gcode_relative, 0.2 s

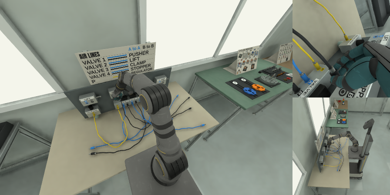R 558 110 228, 34 -23 -91, 1 97 -24, 9, tips 12 28 104, 19 51 105, 5 49 105. Base. Camera 14 127 759, 64 -28 -72, -40 -92 0

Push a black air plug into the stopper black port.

G91 G1 X4.4 Y-1.1 Z-2.3 A0.2 B1.9 C0.8 S0.0
M100 (thumb) -1.6 -0.1 0.6
